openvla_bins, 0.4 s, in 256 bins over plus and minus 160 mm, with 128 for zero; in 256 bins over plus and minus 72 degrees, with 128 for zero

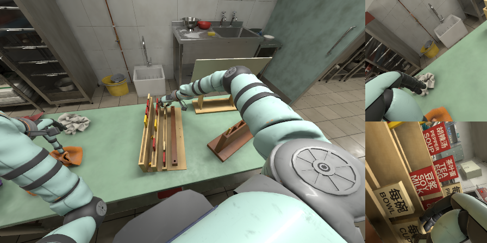R -113 -105 776, -24 27 93, -97 -9 -22, 12, tips 13 27 105, 20 51 106, 5 53 106. L -404 58 408, -4 64 77, 48 69 -55, 81, tips 13 10 103, 18 -89 104, 3 -90 105. Base. Head -29 46. Camera 606, 4 -64 -77

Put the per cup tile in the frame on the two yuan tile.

128 130 131 128 128 128 0 128 130 128 128 123 128 128 122 128 128 128 128 128 128 128 255 128 128 128 128 128 128 128 128 128 128 128 128 128 128
